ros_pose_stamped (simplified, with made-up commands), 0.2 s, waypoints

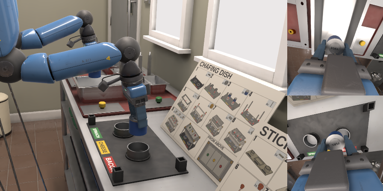R 467 -253 117, 20 1 -98, 1 -100 -1, 57. L 433 286 155, 20 1 -98, 2 -100 -1, 58. Base. Camera 174 -1070 490, 33 89 -32, 94 -34 4
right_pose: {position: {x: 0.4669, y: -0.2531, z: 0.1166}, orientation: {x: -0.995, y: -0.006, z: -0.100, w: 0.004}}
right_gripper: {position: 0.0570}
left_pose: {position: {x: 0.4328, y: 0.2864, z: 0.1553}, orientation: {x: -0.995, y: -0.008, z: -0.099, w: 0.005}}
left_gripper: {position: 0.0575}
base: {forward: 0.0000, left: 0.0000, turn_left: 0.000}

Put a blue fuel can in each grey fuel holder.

right_pose: {position: {x: 0.4593, y: -0.2797, z: 0.1143}, orientation: {x: -0.995, y: -0.005, z: -0.100, w: 0.001}}
right_gripper: {position: 0.0477}
left_pose: {position: {x: 0.4366, y: 0.2321, z: 0.1551}, orientation: {x: -0.995, y: -0.007, z: -0.099, w: 0.001}}
left_gripper: {position: 0.0477}
base: {forward: 0.0000, left: 0.0001, turn_left: 0.000}
